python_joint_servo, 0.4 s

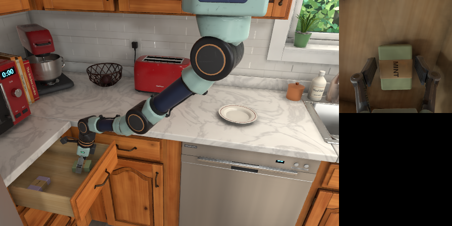R joints 16 38 36 11 -58 144, 578 -122 20, 31 9 -95, 27 -96 0, 70. Torso joints 400. Camera -15 637 800, 19 -85 -50, -98 -22 1
arm.servo_j([0.273, 0.655, 0.631, 0.196, -1.017, 2.510])
arm.gripper.move(0.070)
torso.move(0.400)

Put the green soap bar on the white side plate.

arm.gripper.move(0.023)
